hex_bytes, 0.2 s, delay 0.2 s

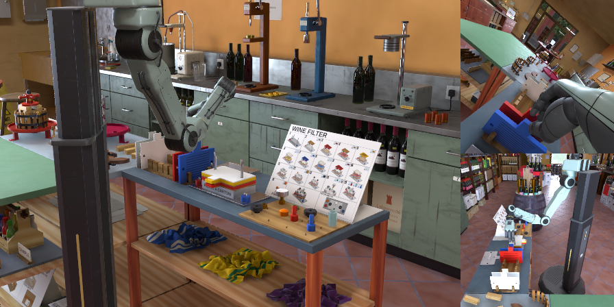R -144 560 2346, -9 99 13, -71 -16 69, 11, tips 19 41 148, 31 71 150, 8 72 150, -13 48 80. Base. Camera 763, 0 27 96, 100 1 0

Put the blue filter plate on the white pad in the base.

7FF7E6855800800800E55800800800800800800800800800800800800800800800
